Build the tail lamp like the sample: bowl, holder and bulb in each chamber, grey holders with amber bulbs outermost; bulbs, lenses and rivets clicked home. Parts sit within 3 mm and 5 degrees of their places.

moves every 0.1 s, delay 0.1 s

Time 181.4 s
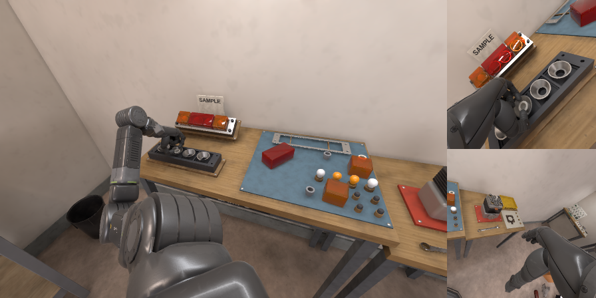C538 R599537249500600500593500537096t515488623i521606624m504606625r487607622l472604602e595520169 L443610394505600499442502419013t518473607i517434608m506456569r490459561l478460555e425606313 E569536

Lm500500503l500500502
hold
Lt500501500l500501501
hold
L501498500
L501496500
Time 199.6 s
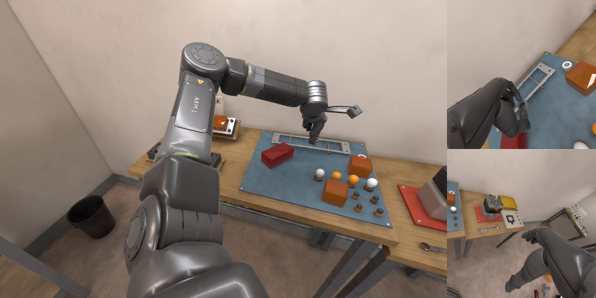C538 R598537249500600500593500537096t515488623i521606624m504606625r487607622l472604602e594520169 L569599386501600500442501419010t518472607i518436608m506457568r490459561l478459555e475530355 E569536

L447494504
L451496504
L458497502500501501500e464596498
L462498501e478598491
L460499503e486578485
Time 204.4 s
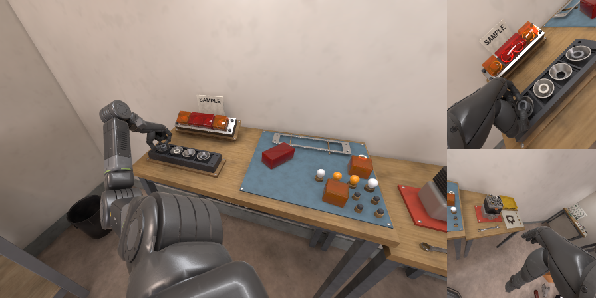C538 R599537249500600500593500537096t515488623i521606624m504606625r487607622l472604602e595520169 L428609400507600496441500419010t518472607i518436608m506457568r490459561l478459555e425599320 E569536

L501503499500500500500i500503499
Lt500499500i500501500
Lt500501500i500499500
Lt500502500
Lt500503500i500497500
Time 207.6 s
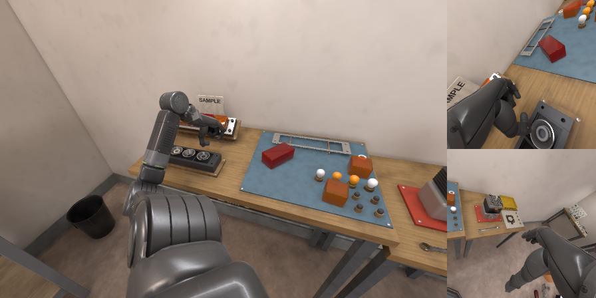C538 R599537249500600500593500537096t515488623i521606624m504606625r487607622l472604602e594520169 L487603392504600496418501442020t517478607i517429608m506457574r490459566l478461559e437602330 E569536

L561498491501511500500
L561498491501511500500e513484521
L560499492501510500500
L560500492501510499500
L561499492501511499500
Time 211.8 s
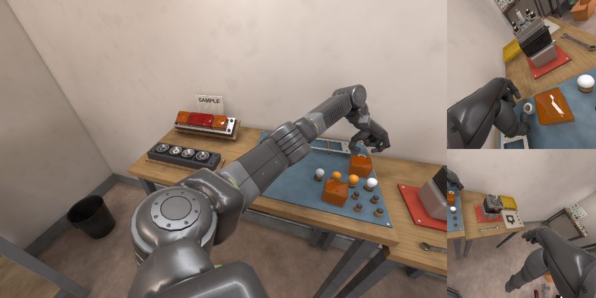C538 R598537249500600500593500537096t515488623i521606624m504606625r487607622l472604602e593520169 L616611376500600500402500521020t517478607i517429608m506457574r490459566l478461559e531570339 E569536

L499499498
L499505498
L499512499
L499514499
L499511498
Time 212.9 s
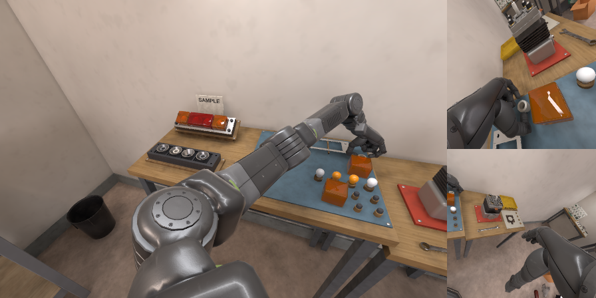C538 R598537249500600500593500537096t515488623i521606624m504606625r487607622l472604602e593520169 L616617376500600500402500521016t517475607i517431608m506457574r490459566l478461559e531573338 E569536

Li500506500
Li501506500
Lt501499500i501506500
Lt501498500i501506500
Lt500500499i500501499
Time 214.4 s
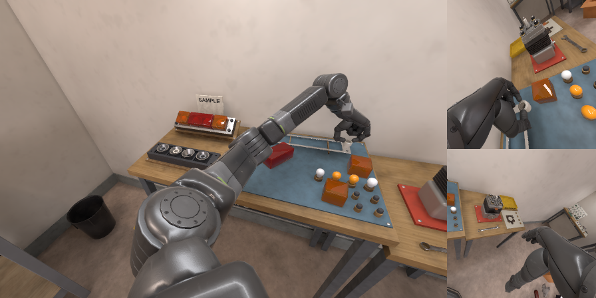C538 R598537249500600500593500537096t515488623i521606624m504606625r487607622l472604602e594520169 L591598378501600501400501504010t518472607i518437609m506457569r490459561l479459555e505580351 E569536

L442492504499487500500
L442494504499487500500
L442496504499488500500
L445496504499489501500
L452497503500490501500e441472502
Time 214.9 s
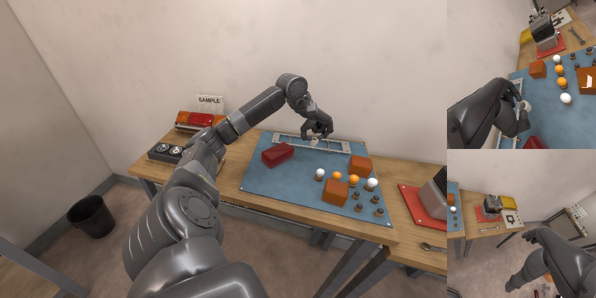C538 R598537249500600500593500537096t515488623i521606624m504606625r487607622l472604602e594520169 L566596380501600500401501485010t518472607i518437609m506457569r490459561l479459555e474578356 E569536

L458498503500491500500e443452500
L464498502500493500500
Re500500501 L469497500500494500500e458409490
L471498500500494501500
L469498503499493500500
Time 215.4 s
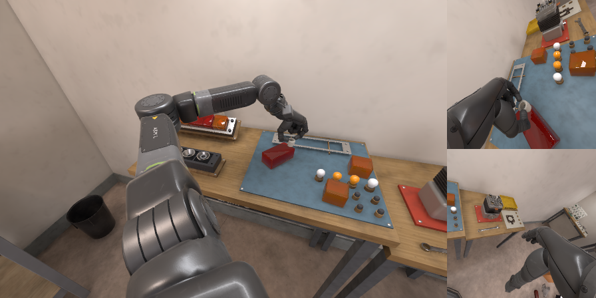C538 R599537249500600500593500537096t515488623i521606624m504606625r487607622l472604602e594520169 L549596381500600501404500473010t518472607i518437609m506457569r490459561l479459555e451544353 E569536

L464499504499492500500
L454500504500490500500
L445500504500488500500
L441500504500487500500
L441501504500488500500
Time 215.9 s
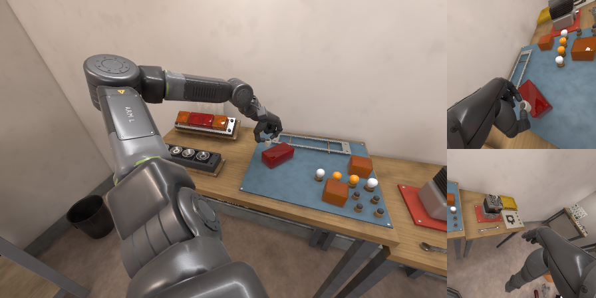C538 R598537249500600500593500537096t515488623i521606624m504606625r487607622l472604602e594520169 L525597383501600500410501456010t518472607i518437609m506457569r490459561l479459555e437524339 E569536

L443502504500488501500
L443503504500488501500
L443503504500488501500
L443503504500488501500
L443503504500488501500e479496472
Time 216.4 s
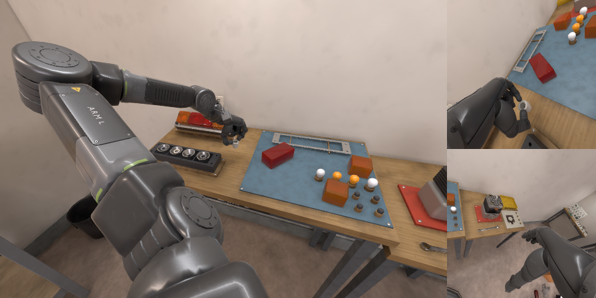C538 R598537249500600500593500537096t515488623i521606624m504606625r487607622l472604602e594520169 L494599386500600500423501437010t518472607i518437609m506457569r490459561l479459555e424519324 E569536

L444504504500488500500e480499473
L443505504500487500500
L444506505500487501500
L444507505500488501500
L450509504500490501500
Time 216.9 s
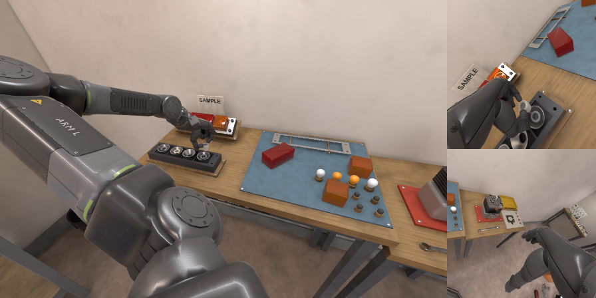C538 R599537249500600500593500537096t515488623i521606624m504606625r487607622l472604602e595520169 L468602388501600501436501423010t518472607i518437609m506457569r490459561l479459555e415520311 E569536

L461511503499493500500
L476512501
L489512501500499501500
L498508500
hold
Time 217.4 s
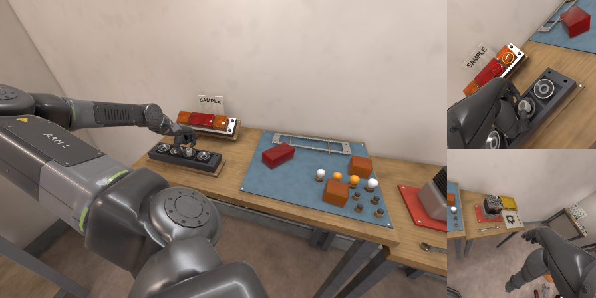C538 R599537249500600500593500537096t515488623i521606624m504606625r487607622l472604602e595520169 L456608389500600500441500419010t518472607i518437609m506457569r490459561l479459555e411526307 E569536

L502500499
hold
hold
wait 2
L504499500
hold
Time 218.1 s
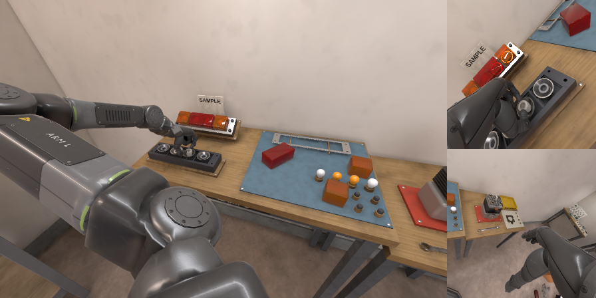C538 R599537249500600500593500537096t515488623i521606624m504606625r487607622l472604602e595520169 L457608389500600500441500419010t518472607i518437609m506457569r490459561l479459555e411525308 E569536

L503499500
hold
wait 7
L500500499502500498500
L498500499503500497500
L498502499
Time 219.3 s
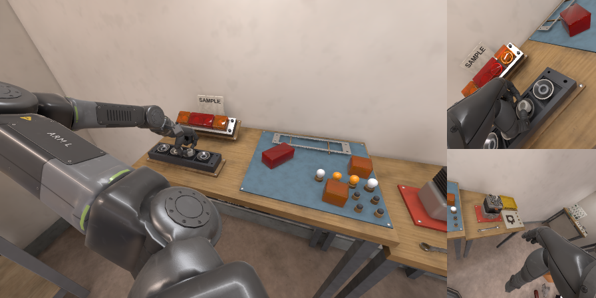C538 R599537249500600500593500537096t515488623i521606624m504606625r487607622l472604602e595520169 L457608389502600501441502419010t518472607i518437609m506457569r490459561l479459555e409527307 E569536

L499502500
L501503500501500500500
L502503500t499499499i501504498m500500499
L502502499i500501500m500500499
L501500499t500501500i500499500m500500501
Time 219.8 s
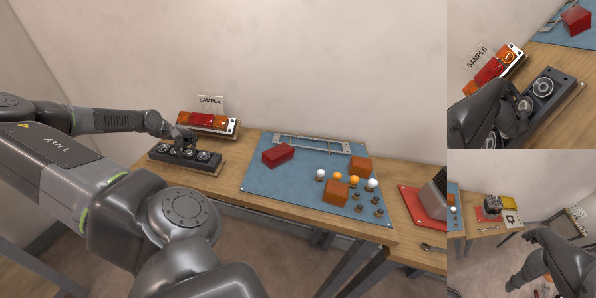C538 R599537249500600500593500537096t515488623i521606624m504606625r487607622l472604602e595520169 L456610389503600503441505419010t518472607i518437609m506457569r490459561l479459555e409528307 E569536

Lt500502500m500500501
Lt500503500i499497500
Lt500504500i499494499m500500502r500500502l500500502
hold
Lm500500502
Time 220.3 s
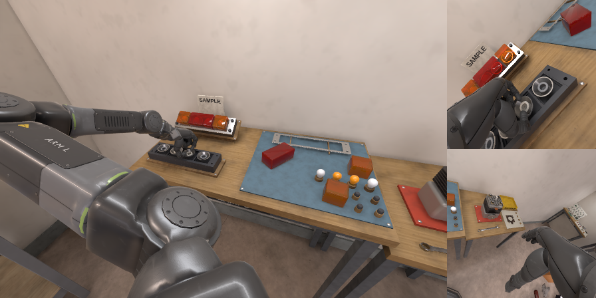C538 R599537249500600500593500537096t515488623i521606624m504606625r487607622l472604602e595520169 L456610389503600503441505419016t517475607i517432608m506457570r490459562l478460556e409528307 E569536

Lr500501501l500501501
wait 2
L501497500
L501494500
L501489500498500502500t500499500m500500501r500500501
L502486499497499503500m500500502l501500501
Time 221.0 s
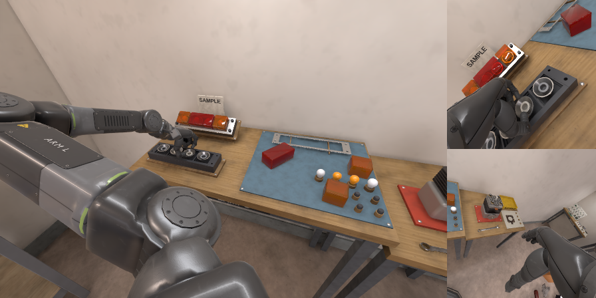C538 R599537249500600500593500537096t515488623i521606624m504606625r487607622l472604602e595520169 L456609389503600503441504419018t517477607i517430608m506457572r490460564l478460558e409528306 E569536

L502482499497500502500i500501500r500500502
L502482499l501500501
L501487500500500500500m500500501l500500501e502494498
L501494500e503494500
Le502498501
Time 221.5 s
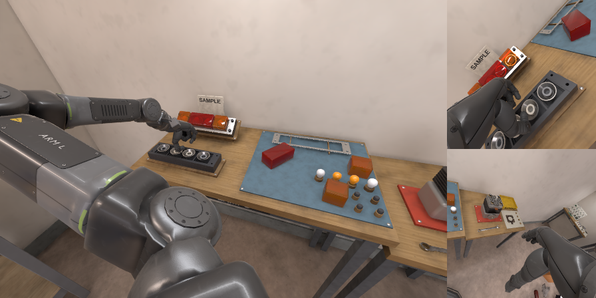C538 R599537249500600500593500537096t515488623i521606624m504606625r487607622l472604602e595520169 L456602389501600500442500419016t517476607i517431608m506457574r490460566l479461559e411523306 E569536

hold
hold
Lt500500501i500499502m500500501
Lt500505508i500491510m499499511
Lt500518516i501478517m498487534
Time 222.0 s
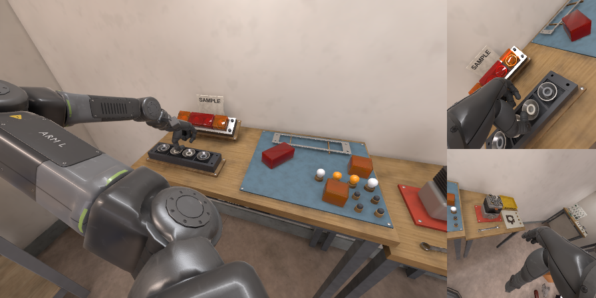C538 R598537249500600500593500537096t515488623i521606624m504606625r487607622l472604602e595520169 L456602389501600500442500419019t517476609i517428612m506457577r490460566l478461559e411523306 E569536

Lt499530515i504469513m499456547
Lt501529508i506477506m501442538
Lt499520501i506489501m502452517
Lt498509499i504495499m502474502
hold
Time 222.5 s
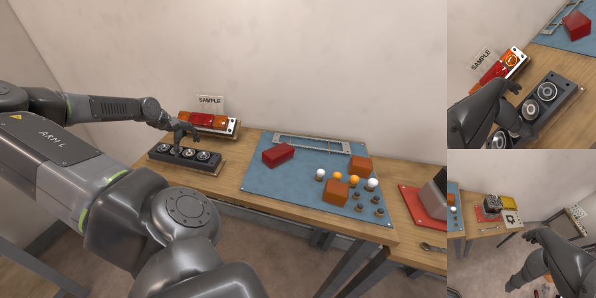C538 R598537249500600500593500537096t515488623i521606624m504606625r487607622l472604602e595520169 L456602389501600500442501419096t516512623i524397625m507396626r490460566l478461559e411523306 E569536

hold
L512495496i500497499
L524491493t500493501i500502500m500502500
L539489489t500487501i500508500m500508500
L551491486t500484501i500511500m500512500
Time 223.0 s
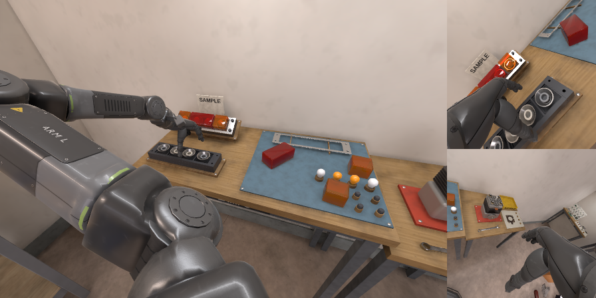C538 R599537249500600500593500537096t515488623i521606624m504606625r487607622l472604602e595520169 L464600387500600500442501419092t515505624i524400626m507397625r490460566l478461559e415517307 E569536

L559494483t500487500i500508499m500512500
L557496483t500487500i500508499m500512500
L543498487t500486500i500512500m500512500
L526499492t500485500i500512500m500512500
L517499494i500512500m500512500
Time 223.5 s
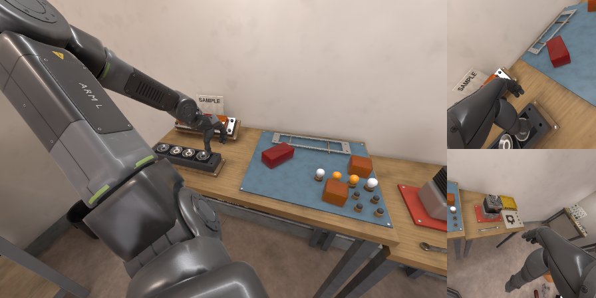C538 R598537249500600500593500537096t515488623i521606624m504606625r487607622l472604602e594520169 L487598381500600500442500419047t515481624i524420625m507418625r490460566l478461559e436498315 E569536

L514498495t500498500i500511500m500512500
L514498495t500499500i500505500m500505500
L515499495t500502500i500501500m500502500
L515499495t500496499i500501499m500501499r500500499l500500499e520492504
L518500493499500500500t500499500i500502500m500503500r500500501l501500500e505500505
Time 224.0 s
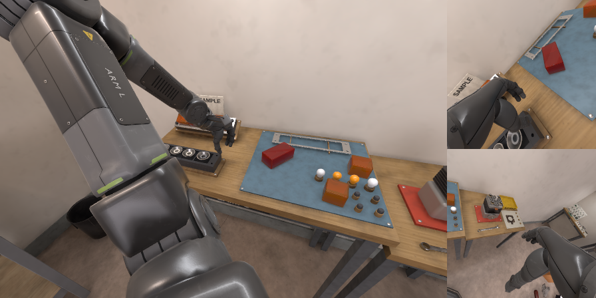C538 R598537249500600500593500537096t515488623i521606624m504606625r487607622l472604602e594520169 L494598378500600500441500419036t515478624i524427625m507427625r490460565l478461559e448492317 E569536

L528500491t500498500i500501500m500502500r500500501e477520510
L539499489t500498500i500501500m500502500r500500498l500500499e464535519
L547497488t500499500r499500500l500500501e475537526
L553497485501500500500t500497500i500502500m500502500r500500498l500500499
L558499483t500501500i500500501m499500500r500500501l500500501
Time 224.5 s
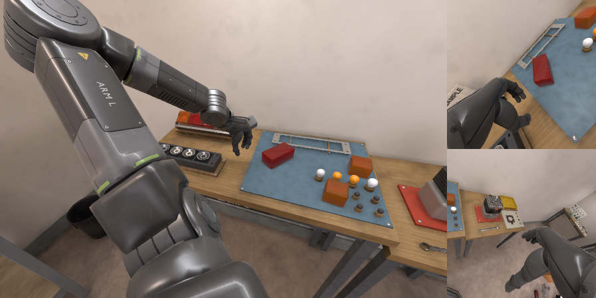C538 R598537249500600500593500537096t515488623i521606624m504606625r487607622l472604602e595520169 L513598373501600499441500419032t515477624i524429625m507429625r490460565l479461559e440505327 E569536

L559500483m500499500
L558501483m500499500e532523537
L558501483e540520534
L558502482e546519531
L558502482e551514525
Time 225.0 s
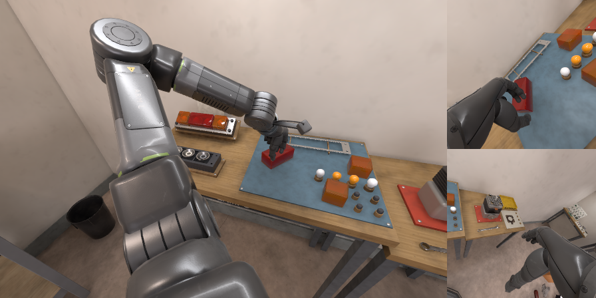C538 R598537249500600500593500537096t515488623i521606624m504606625r487607622l472604602e594520169 L542599365500600500441500419034t515478624i524428626m506429625r490460566l478461559e456516344 E569536

L558502483e556509518
L558503483e561500509
L553505483500500499500
L545506485
L531508489
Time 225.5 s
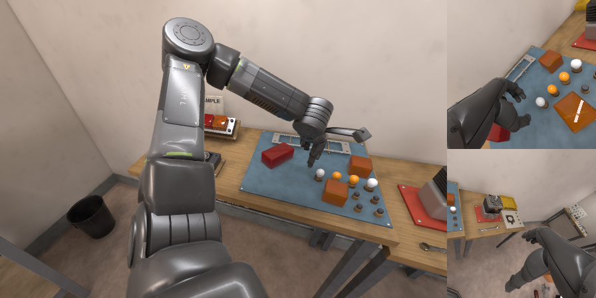C538 R598537249500600500593500537096t515488623i521606624m504606625r487607622l472604602e594520169 L569603358499600500442500419034t515478624i524428626m506429625r490460566l478461559e484515348 E569536

L515509494
L503508497
hold
hold
hold
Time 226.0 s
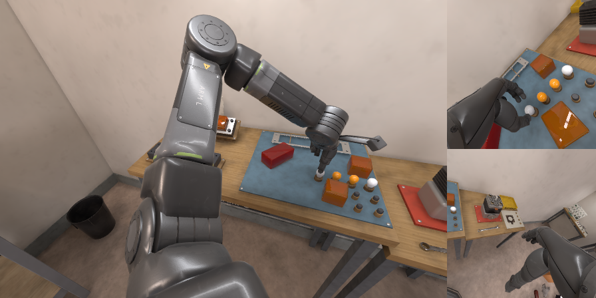C538 R598537249500600500593500537096t515488623i521606624m504606625r487607622l472604602e594520169 L572605357500600500442500419034t515478624i524428626m506429625r490460566l478461559e490516348 E569536

hold
hold
hold
L498498499
hold
hold
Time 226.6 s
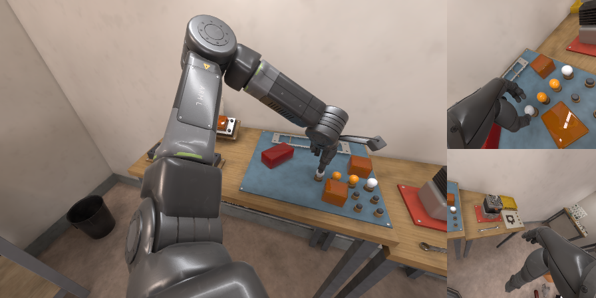C538 R598537249500600500593500537096t515488623i521606624m504606625r487607622l472604602e594520169 L571605357500600500442500419034t515478624i524428626m506429625r490460566l478461559e489516348 E569536

hold
L499505498
L499511498
L499513498
L499510499
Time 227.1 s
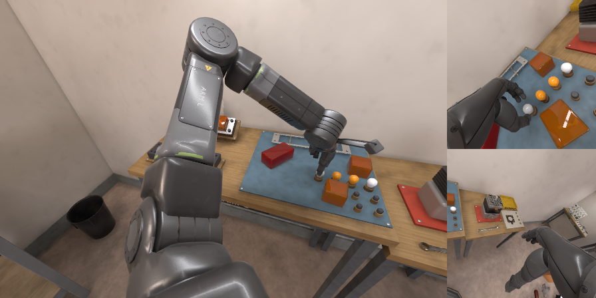C538 R598537249500600500593500537096t515488623i521606624m504606625r487607622l472604602e594520169 L571609357500600500442500419034t515478624i524428626m506429625r490460566l478461559e491518349 E569536

L499506499
hold
hold
hold
L500499499t500496500i500507499m500505500
hold
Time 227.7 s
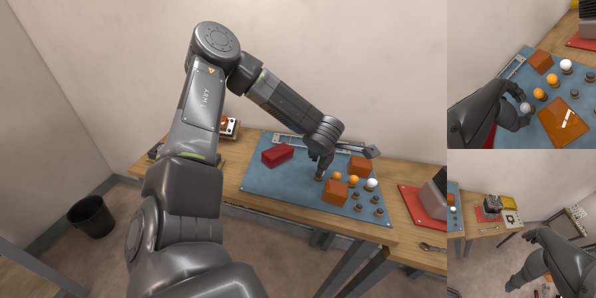C538 R598537249500600500593500537096t515488623i521606624m504606625r487607622l472604602e594520169 L571611357500600500442500419032t515477624i524430626m506430625r490460566l478461559e491519349 E569536

Lt500496500m500505500
Lt500497500i500504500m500505500
Lt500497500i500504500m500505500
Lt500497500m500505500
Lt500496500i500504500m500505500
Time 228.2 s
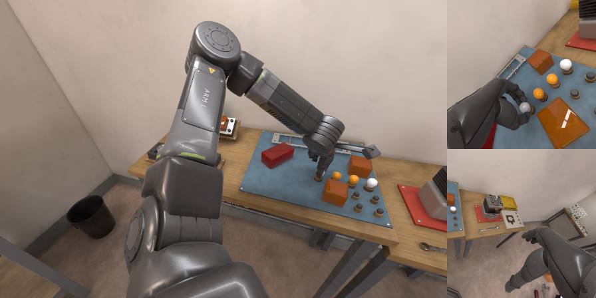C538 R598537249500600500593500537096t515488623i521606624m504606625r487607622l472604602e594520169 L571611357500600500442500419019t515472624i524438625m506438625r490460566l478461559e492519349 E569536

Lt500501500i500500501m500505500
Lt500499500i499500500m500501500
Lt500493499i499502499m500501499r500500499l501500499
Lt500492498r500500497l501500497
Lt500494499i500502499
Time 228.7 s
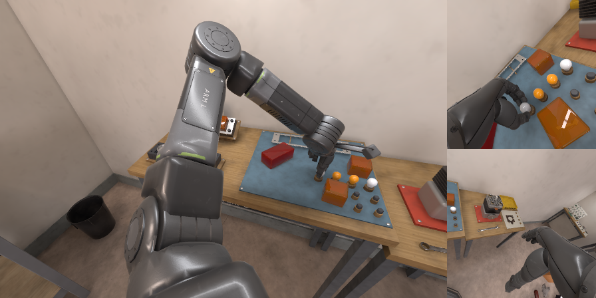C538 R598537249500600500593500537096t515488623i521606624m504606625r487607622l472604602e594520169 L571611357500600500442500419017t515471624i523438625m506439625r490460564l479461558e492519349 E569536

L499492498m500502499r500500497
L499481498t500495499i500503499m500503499r500500497l500500498
L491470501t500494498i500504499m500504498l500500498
L475466506r500499497l500500498
L459470511l500499498
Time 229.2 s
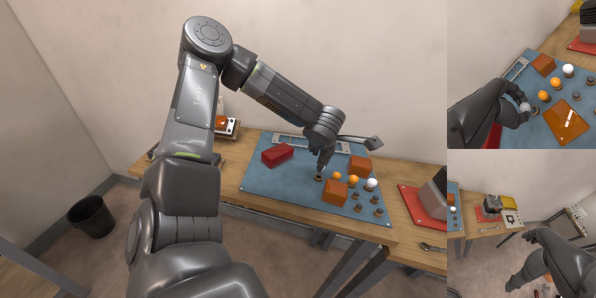C538 R598537249500600500593500537096t515488623i521606624m504606625r487607622l472604602e593520169 L567602358500600500442500419017t515471624i524439625m507440625r490460560l479460555e483516349 E569536

L449478514t501493498e435511502
L447487514t501491498i499504499r500499498l500499498e438509496
L447491514m499504499e445496485
L446492513r500499498l500499498e450487476
L443492515e450485470
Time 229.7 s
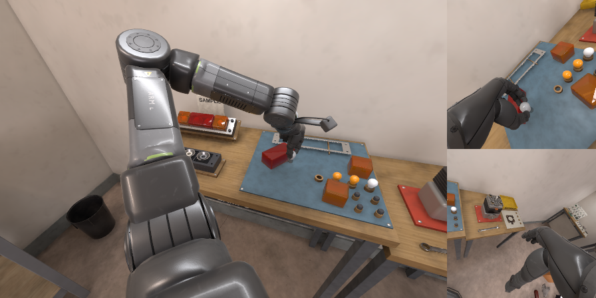C538 R599537249500600500593500537096t515488623i521606624m504606625r487607622l472604602e594520169 L542595365501600500441500419016t516470624i524439625m506440625r490458558l478459552e454517344 E569536

L442493515e453485466
L442494516i499505499r499499499
L442495516
L442496517
L443496517e469496465
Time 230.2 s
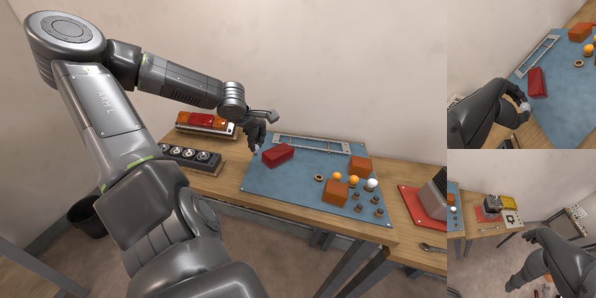C538 R599537249500600500593500537096t515488623i521606624m504606625r487607622l472604602e594520169 L513593373501600500441500419016t516471624i523439626m506440625r490457556l478458551e434509326 E569536

L443497517e463512470
L443498516e463519473
L443499516e467519474
L443499516e471520475
L444499516
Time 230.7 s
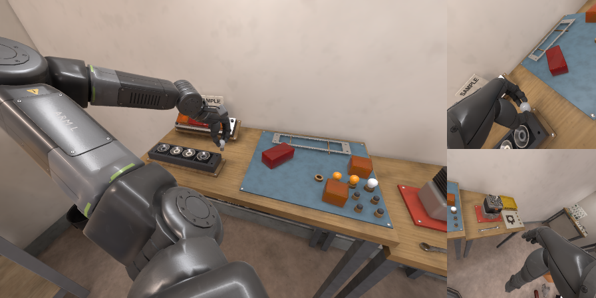C538 R598537249500600500593500537096t515488623i521606624m504606625r487607622l472604602e595520169 L485592382501600500442501419016t516471624i523439626m506440625r490457556l478458551e417517311 E569536

L443499516
L444500516
L443501516
L444503516
L448505515
